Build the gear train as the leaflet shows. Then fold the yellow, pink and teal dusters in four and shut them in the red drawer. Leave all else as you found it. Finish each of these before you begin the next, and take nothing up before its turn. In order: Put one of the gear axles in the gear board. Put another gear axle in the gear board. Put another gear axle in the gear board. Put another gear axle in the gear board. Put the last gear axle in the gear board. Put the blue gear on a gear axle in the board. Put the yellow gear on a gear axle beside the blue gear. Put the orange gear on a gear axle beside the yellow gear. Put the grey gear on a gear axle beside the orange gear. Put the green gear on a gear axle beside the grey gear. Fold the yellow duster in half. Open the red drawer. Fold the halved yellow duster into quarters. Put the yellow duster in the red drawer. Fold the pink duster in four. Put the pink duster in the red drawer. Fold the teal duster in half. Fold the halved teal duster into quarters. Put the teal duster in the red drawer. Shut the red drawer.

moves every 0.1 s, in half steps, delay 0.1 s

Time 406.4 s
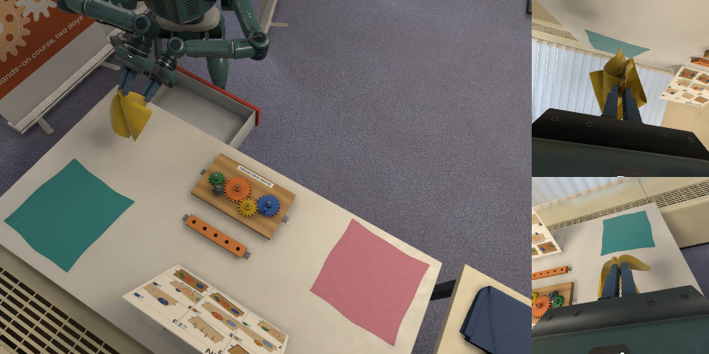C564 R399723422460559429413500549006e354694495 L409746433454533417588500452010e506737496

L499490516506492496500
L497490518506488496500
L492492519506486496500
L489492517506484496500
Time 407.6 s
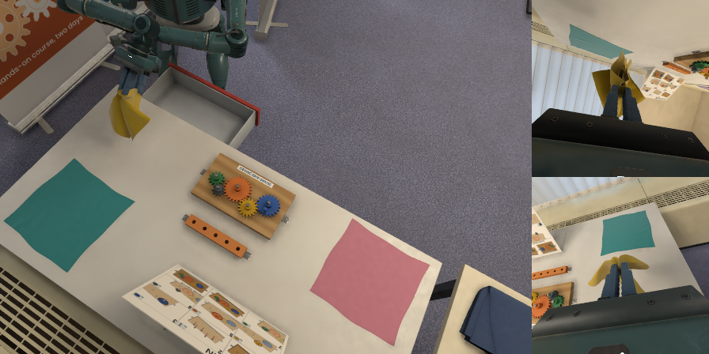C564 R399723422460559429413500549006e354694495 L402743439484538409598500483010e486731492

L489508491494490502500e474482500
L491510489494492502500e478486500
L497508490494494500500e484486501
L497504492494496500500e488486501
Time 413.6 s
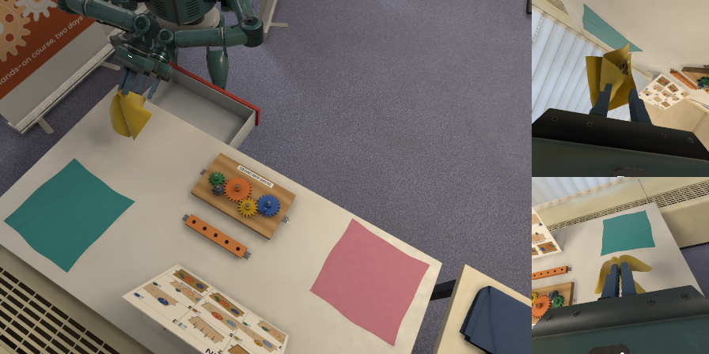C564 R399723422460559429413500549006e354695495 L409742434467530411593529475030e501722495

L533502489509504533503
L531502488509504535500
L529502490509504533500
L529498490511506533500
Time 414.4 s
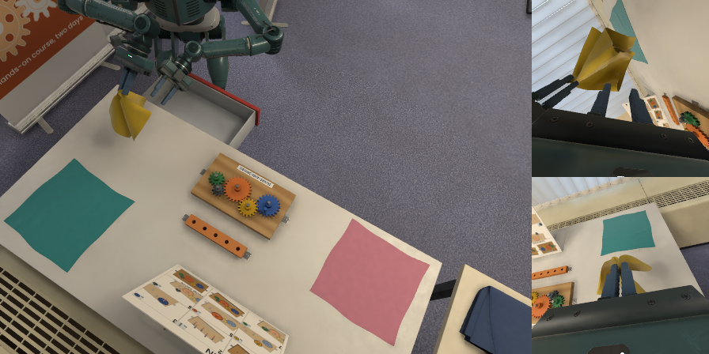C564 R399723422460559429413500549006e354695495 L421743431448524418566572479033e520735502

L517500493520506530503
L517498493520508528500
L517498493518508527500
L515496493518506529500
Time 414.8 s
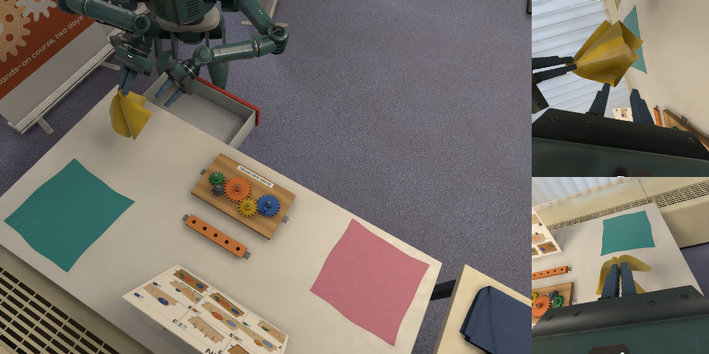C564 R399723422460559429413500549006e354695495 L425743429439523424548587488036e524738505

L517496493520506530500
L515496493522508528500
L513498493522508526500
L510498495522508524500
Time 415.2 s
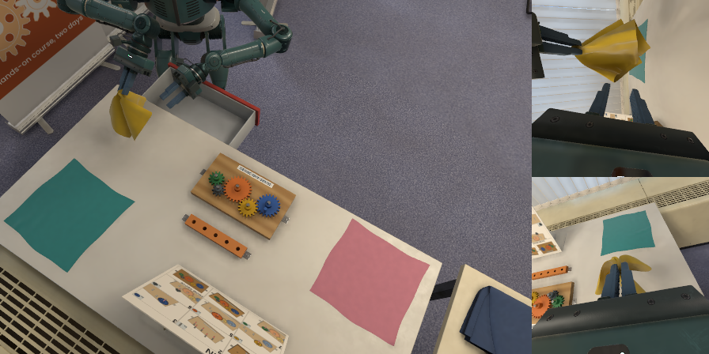C564 R399723422460559429413500549006e354695495 L428742428431520431528596499036e528738508

L508496495524508522500
L506496494521508518500
L506496494519504516500e500452502
Re500498500 L506498494517504513500e500488500
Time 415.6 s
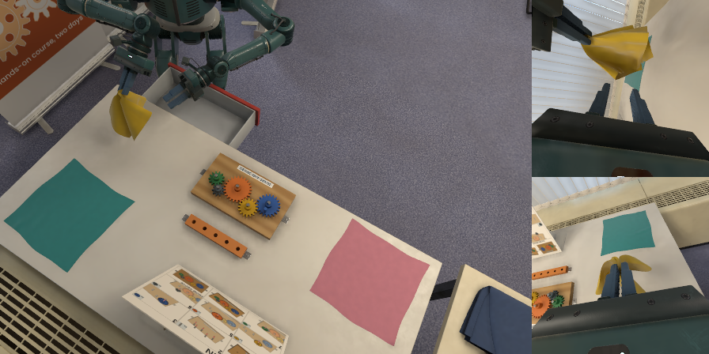C564 R399723422460559429413500549006e354695495 L430741427424519438513598514036e529729509

L504498494521506516500
L504496494525508518503
L506496496527510520500
L506494494526510522500
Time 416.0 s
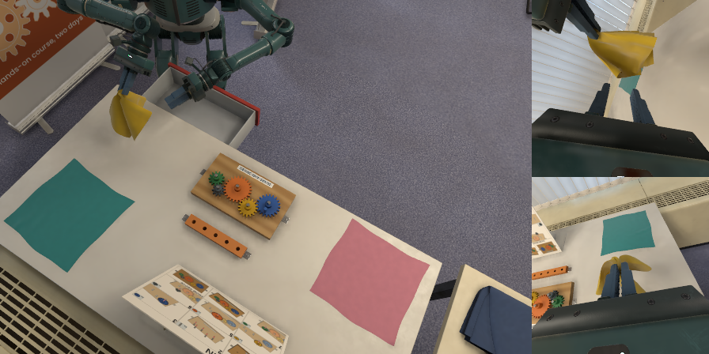C564 R399723422460559429413500549006e354695495 L431741425420519444502596529039e529734509

L506494494526508522500
L502494494527508520500
L498492496529506520500
L494494496531504518500
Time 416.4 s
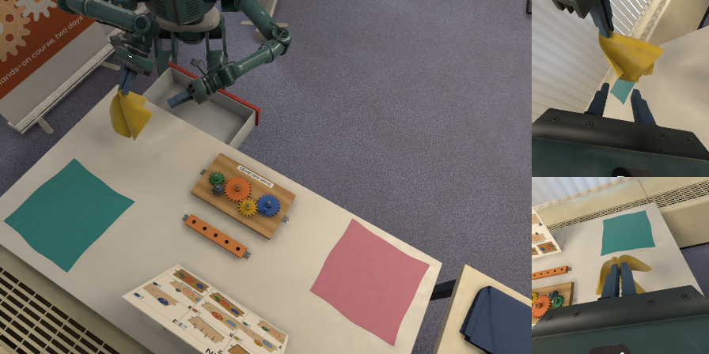C564 R399723422460559429413500549006e354695495 L432739424414516452490588546039e527742508

L488492497531502516500
L484492497531500514500
L482494497533500515500
L480492498533500515500
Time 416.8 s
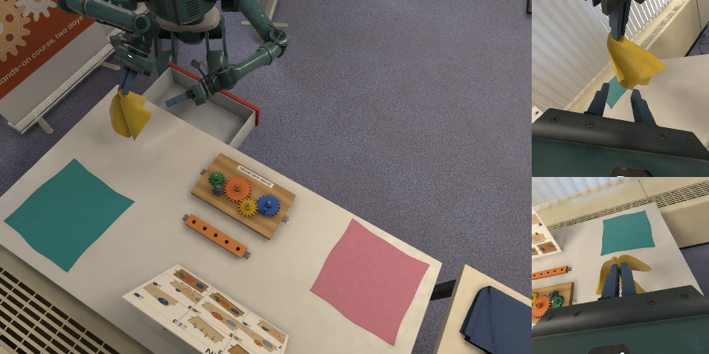C564 R399723422460559429413500549006e354695495 L430738424411515457481573565039e524742506

L480494498533500515500
L480492498531500514503
L480492496531500514500e487486491
L480492496531500514500e487484491
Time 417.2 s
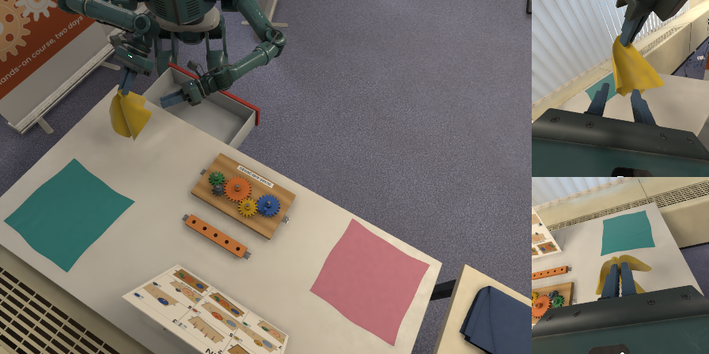C564 R399723422460559429413500549006e354695495 L426736423409515460474553580041e521740503

L482492499529500512500
L484494499527500512500
L490496497519500510500
L492496497512500505500
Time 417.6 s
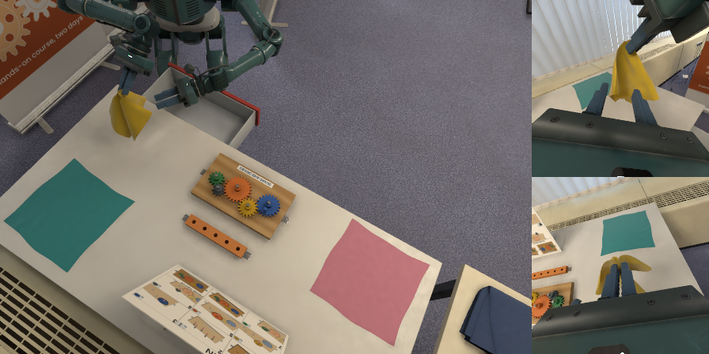C564 R399723422460559429413500549006e354695495 L422735423408514463469532590042e518738502

L496496500506500502500
hold
hold
L496502496
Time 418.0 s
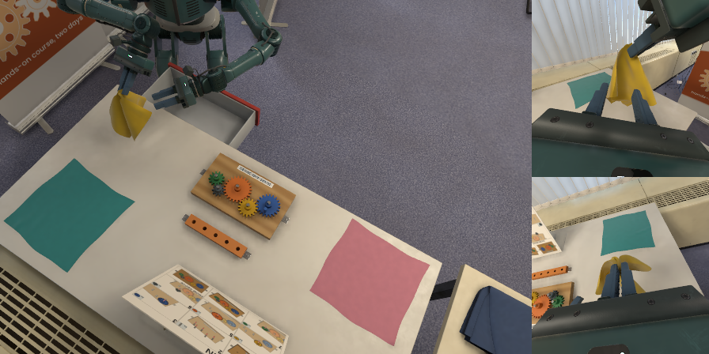C564 R399723422460559429413500549006e354695495 L421734422408513464468526591042e517737501

L492504493500498500497
L487508489
L483510485500500500497
L479510482
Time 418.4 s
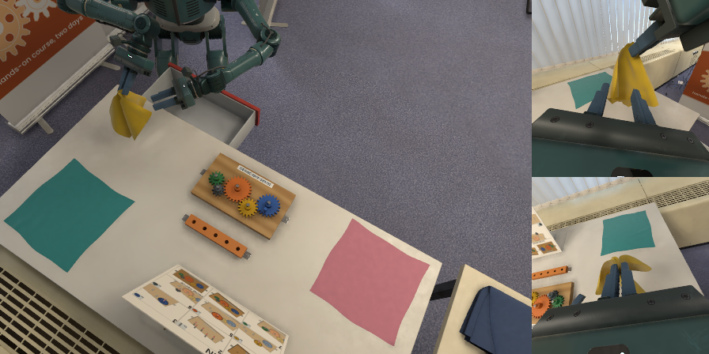C564 R399723422460559429413500549006e354695495 L420735421408513463468526591039e515738500

L481508482
L481510482
L481510482500500500496
L481510482
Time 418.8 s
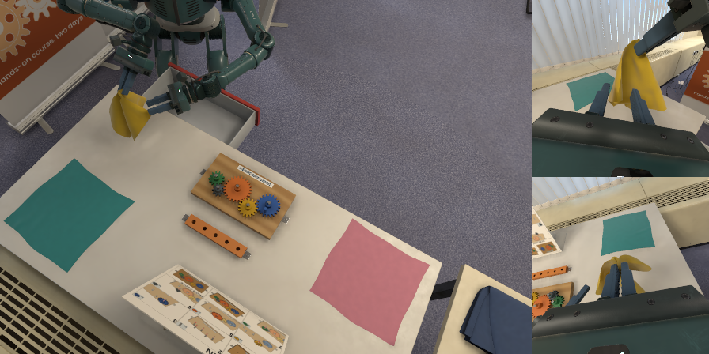C564 R399723422460559429413500549006e354695495 L416737417408513464468526591037e509739498

L483508485500500500495
L487506489
L492504493
L496502498
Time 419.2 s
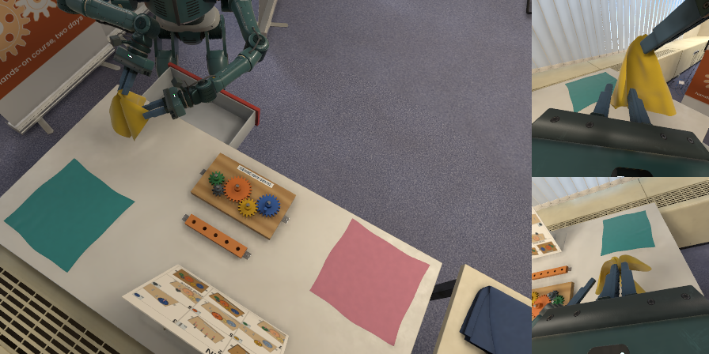C564 R399723422460559429413500549006e354695495 L412739414408513464468526591028e504740496

hold
hold
L500500500500500500494
hold
hold
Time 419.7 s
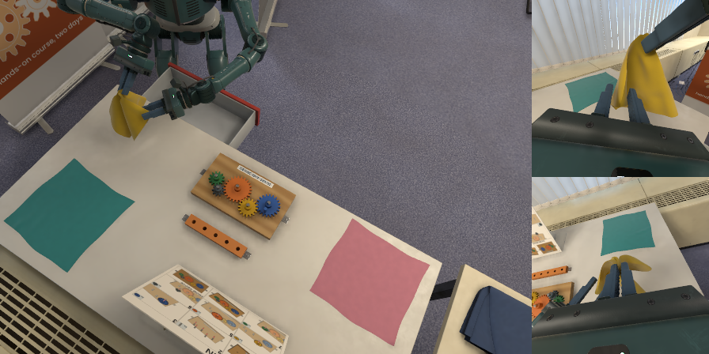C564 R399723422460559429413500549006e354695495 L412739414408513464468526591022e503740496

hold
L500500500500500500494
hold
hold
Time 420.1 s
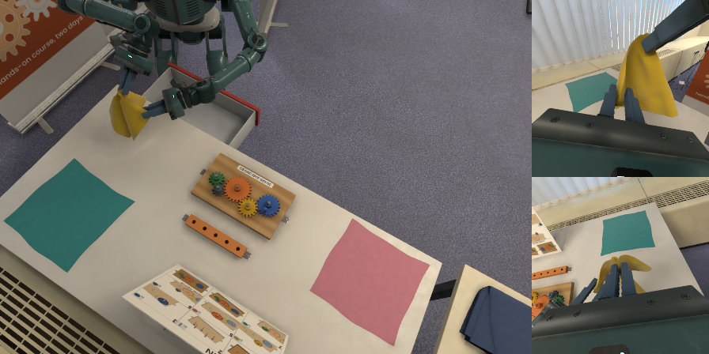C564 R399723422460559429413500549006e354695495 L412739414408513464468526591016e503740496

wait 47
L500500500500500500492
L500500500500500500492
hold
L500500500500500500504
L500500500500500500497
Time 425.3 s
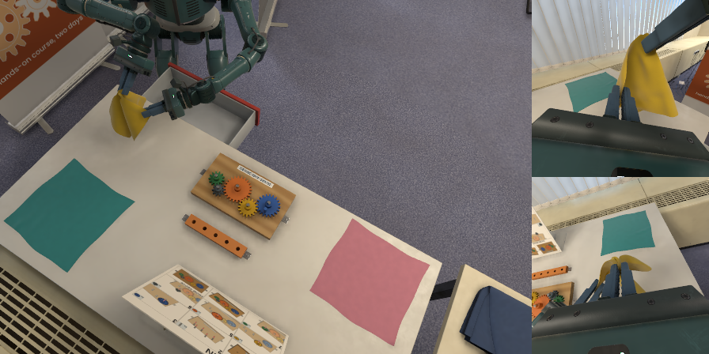C564 R399723422460559429413500549006e354695495 L412739414408513464468526591006e503740496

L500500500500500500495
hold
hold
hold
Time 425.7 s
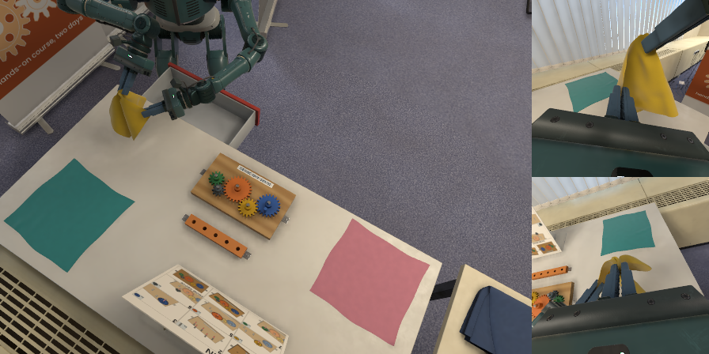C564 R399723422460559429413500549006e354695495 L412739414408513464468526591003e503740496

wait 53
R500496502498500498500 L500494500498500498500
R500492504496500496500 L502486502498500496500
R497482508495500492500 L504474506495500492500
R499476510495500490500 L503466508493498487500
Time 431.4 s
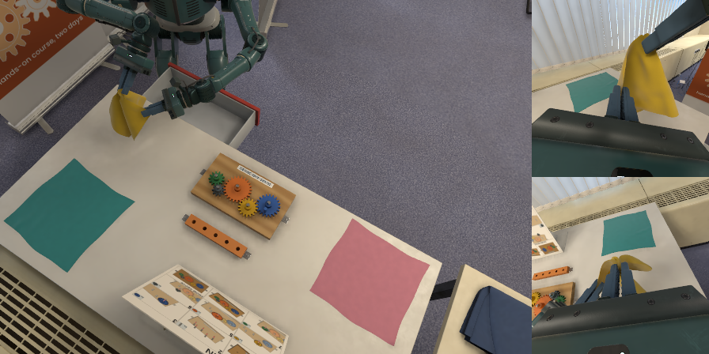C564 R399722422461558429413502549006e353695495 L412738414408514464469527591003e504739495

R497468512493500485500 L503454510491500483500
R497462516489500483500 L505446512489500481500
R497456518488500479500 L507442513488500479500
R498452520488500479500 L507440515488500479500
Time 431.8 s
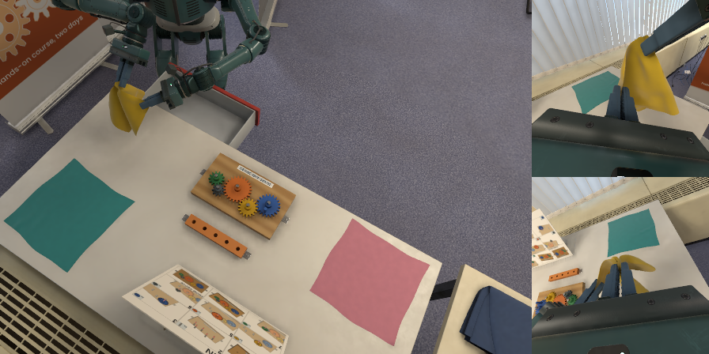C564 R399716425467558425414513548006e349693497 L413729416410522462472536589003e506729496

R497452518488500477500 L507440513488500479500
R499454518488500477500 L507442513488500479500
R499452518486500477500 L505442512488500477500
R501452518486500479500 L505442514488500477500
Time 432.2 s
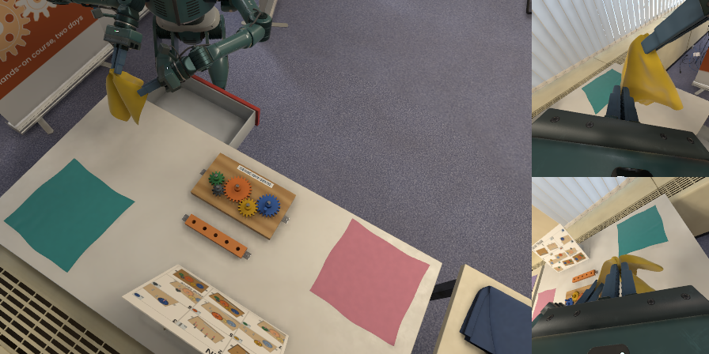C564 R398706429477556420417532546006e343691500 L414716418414532460478548585003e507716498

R499456516488500479500 L505440512490500479500
R501460514490500479500 L507444511489500481500
R501466512489500483500 L507450511489500483500e487450515
R501470510491500487490 L505458510491500485500
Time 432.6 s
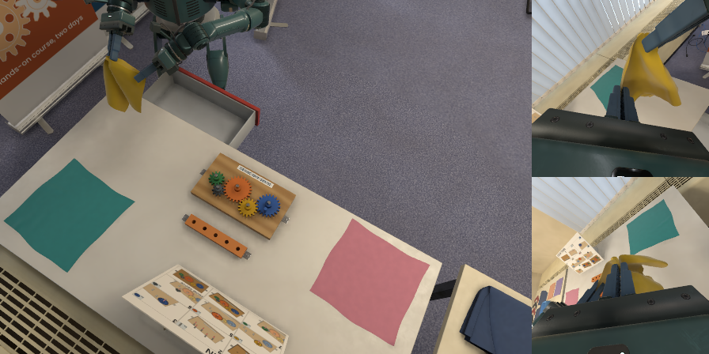C564 R398697432485551416424548543004e338690503 L416704421420542457486557581003e504704501

R500480506495500490500 L504470506493500487500
R500488504496500494500 L502482502
hold
L500496500
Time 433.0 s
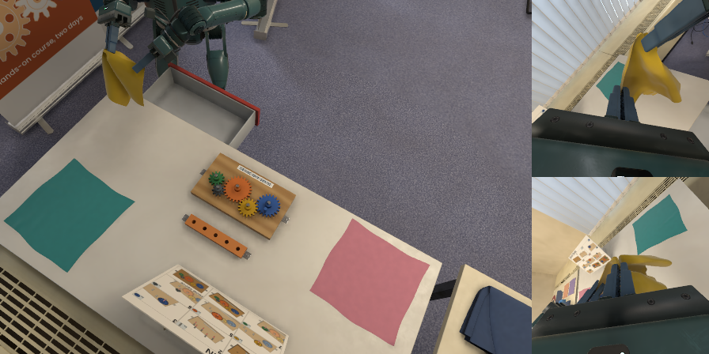C564 R398692434489548413428556540003e336690504 L417697422424546455492562578003e502698503

hold
R500500500500500498500
hold
hold
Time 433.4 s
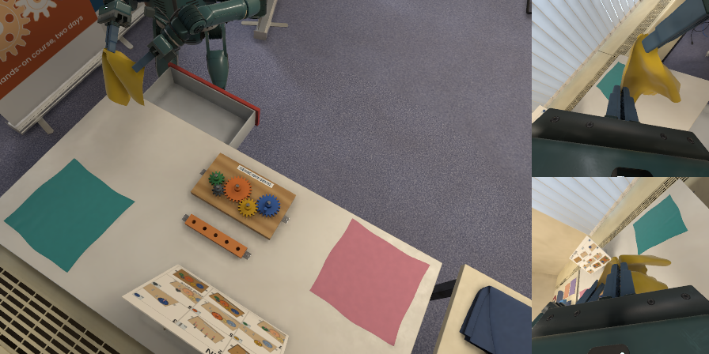C564 R398692434489548413428557540003e336689504 L417697422424546455491562578003e501697503

hold
R500500500500500500509
hold
R500500500500500500510
R500500500500500500507
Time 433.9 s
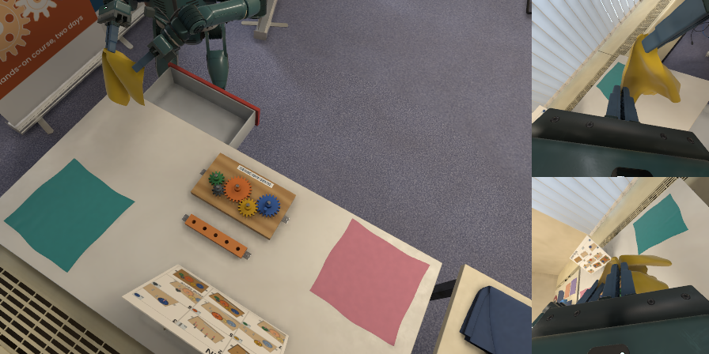C564 R398692434489548413428557540004e336690504 L417697422424546455491562578003e501697503

R500500500500500500497
hold
R500500500500500500512
hold
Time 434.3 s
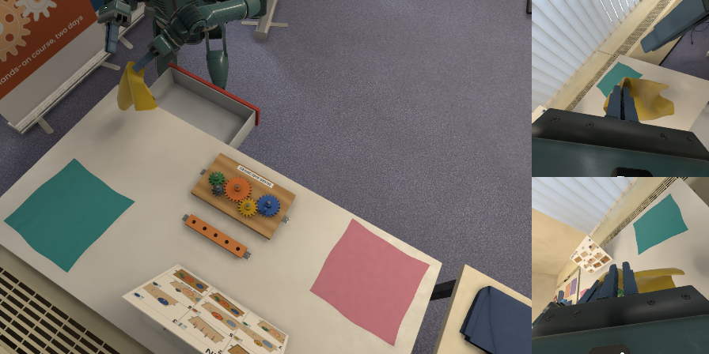C564 R398692434489548413428557540010e336690504 L417697422424546455491562578003e501698503

hold
hold
R500500502500500500508
R498498506 L500498500
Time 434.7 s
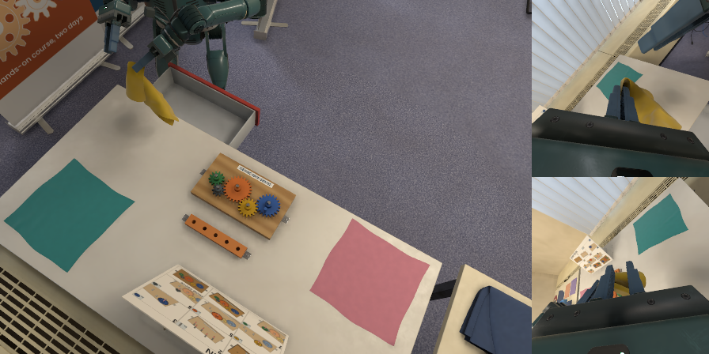C564 R398692434489548413428557540022e336690504 L417697422424546455491562578003e501697503

R497496510500500500503 L500496500
R495492518 L500494502
R492490523 L500494502
R490486529 L500492500
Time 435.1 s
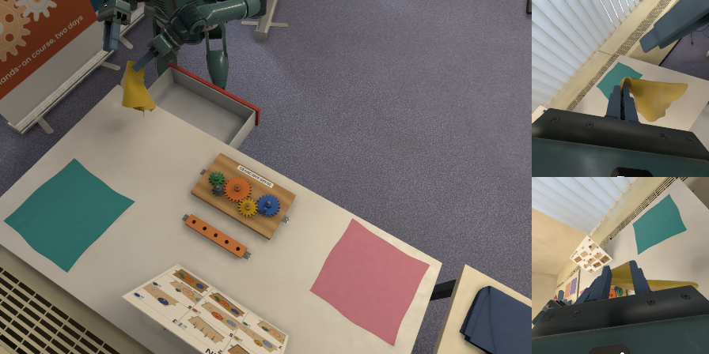C564 R398691436489548413428557540033e335689505 L417696422424546455491562578003e501697503

R490490529500500502500 L500490500500500498500
R490496529500498504500e485492517 L498488502498500498500
R488508527499494508503 L498488502498500498500
R486520523499490514500 L498486502498498496500
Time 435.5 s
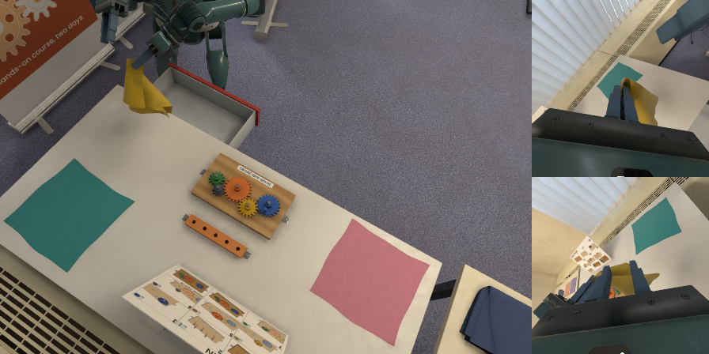C564 R396689442489548413427556540033e332688508 L417694422424547455492563578003e500696503

R489534517501486518500 L498484504496498494500
R489542515500482522500 L498484506497498492500
R487548515498480524503 L498484504497498492500
R485550515498480524500 L496482504495496492500
